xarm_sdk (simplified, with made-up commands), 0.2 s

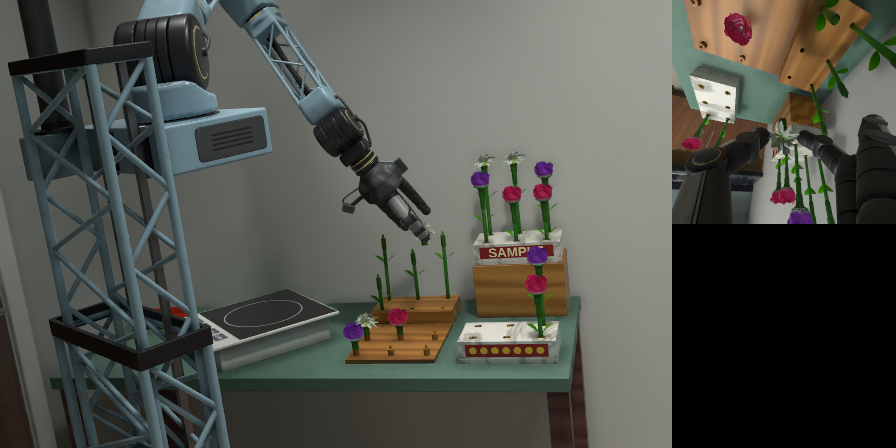R 605 -24 230, 42 -33 -85, 66 75 3, 36, tips 0 -31 175, 30 108 170, 0 28 178, -30 104 171. Camera -715 -1321 666, 63 75 -21, 74 -66 -13
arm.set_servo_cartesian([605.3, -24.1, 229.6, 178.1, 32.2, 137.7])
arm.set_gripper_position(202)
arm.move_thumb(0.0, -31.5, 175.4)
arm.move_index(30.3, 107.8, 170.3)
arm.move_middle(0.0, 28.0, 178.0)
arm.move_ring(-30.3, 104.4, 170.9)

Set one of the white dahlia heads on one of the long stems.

arm.set_servo_cartesian([621.4, -20.3, 236.8, 177.6, 32.0, 147.2])
arm.set_gripper_position(119)
arm.move_thumb(0.0, -28.2, 174.7)
arm.move_index(30.3, 112.6, 166.4)
arm.move_middle(0.0, 23.9, 176.9)
arm.move_ring(-30.3, 104.3, 170.9)
